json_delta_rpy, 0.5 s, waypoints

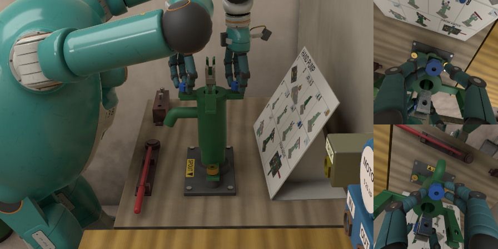R 340 -21 254, 1 1 -100, -43 90 1, 33, tips 0 -26 145, 12 25 147, -12 25 147. L 472 -20 253, 1 1 -100, 27 -96 0, 34, tips 0 26 146, 12 -24 146, -12 -26 147. Base. Camera 437 -1281 757, -7 90 -44, 100 6 -4

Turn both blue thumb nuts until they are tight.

{"right": {"position": {"x": 0.8, "y": 0.8, "z": 0.7}, "rotation": {"roll": -0.3, "pitch": -0.3, "yaw": 14.0}, "grip": 0.09, "thumb": {"thumb_x": 0.0, "thumb_y": 9.3, "thumb_z": -1.8}, "index": {"index_x": 0.0, "index_y": -8.6, "index_z": -1.8}, "middle": {"middle_x": 0.0, "middle_y": -7.4, "middle_z": -0.9}}, "left": {"position": {"x": 0.0, "y": 0.0, "z": 0.9}, "rotation": {"roll": 0.0, "pitch": -0.1, "yaw": 13.7}, "grip": 0.08, "thumb": {"thumb_x": 0.0, "thumb_y": -9.9, "thumb_z": -2.0}, "index": {"index_x": 0.0, "index_y": 7.1, "index_z": -1.0}, "middle": {"middle_x": 0.0, "middle_y": 8.5, "middle_z": -1.6}}, "base": {"forward": -0.1, "left": -0.1, "turn_left": 0.0}}
